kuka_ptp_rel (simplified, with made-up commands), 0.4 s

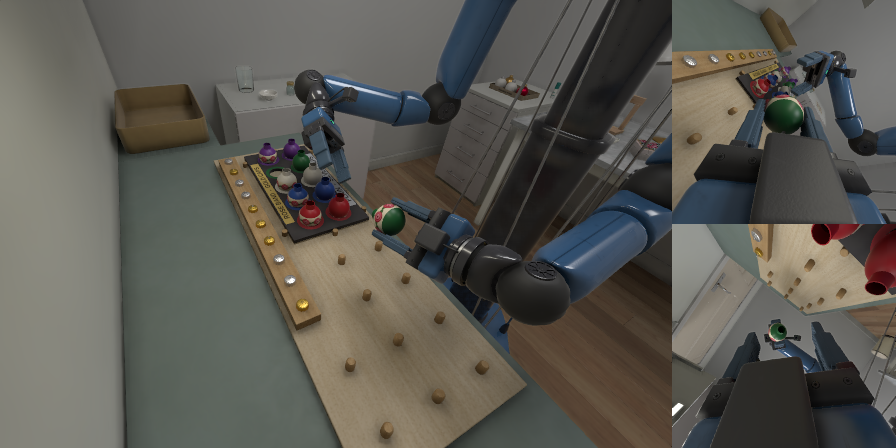R joints 38 3 98 67 -107 44, 457 -261 180, 37 83 -43, -72 -5 -70, 75. L joints -11 12 77 79 -82 -45, 491 -81 181, -4 -98 -18, -72 -10 68, 52. Torso joints 808. Base. Camera 836 130 511, -53 -53 -66, -74 67 7

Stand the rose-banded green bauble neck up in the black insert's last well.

R: PTP_REL {A1 -5.40, A2 -0.98, A3 -8.36, A4 13.35, A5 5.17, A6 -0.90}
L: PTP_REL {A1 -8.18, A2 4.67, A3 -17.13, A4 19.03, A5 4.90, A6 -14.55}
L: GRIP(47.2)
